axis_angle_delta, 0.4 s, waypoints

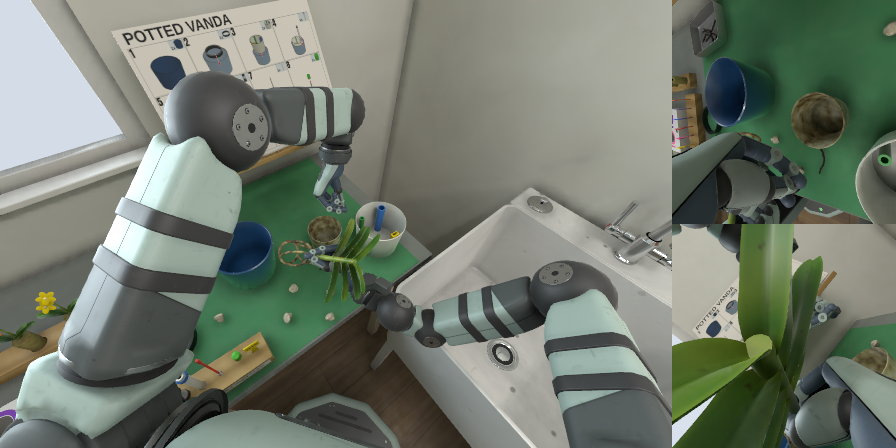R 393 147 983, -23 95 20, 96 25 -8, 0, tips 7 43 100, 16 34 101, 5 38 52, -8 37 47. L 527 106 994, -15 -59 -79, 37 -77 51, 0, tips 14 -45 103, 22 -41 103, 4 -37 102, -8 -34 54. Base. Head 15 51. Camera 129 19 1446, 60 16 -78, 25 -97 0

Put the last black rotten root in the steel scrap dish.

right position: 1.6 -2.2 2.5; rotation: -0.81 0.46 -0.36 15.0; gripper: 0.0; thumb: 0.7 0.5 -0.1; index: 0.0 -0.3 -0.2; middle: 0.0 0.0 0.0; ring: 0.0 -0.1 0.1
left position: 0.8 1.0 -1.0; rotation: 0.18 -0.46 -0.87 15.2; gripper: 2.0; thumb: -0.4 2.2 0.3; index: 0.1 -1.4 0.0; middle: -0.1 -1.8 0.2; ring: 0.0 0.0 0.1
base: 0.0 0.0 0.0
head: -0.5 0.0
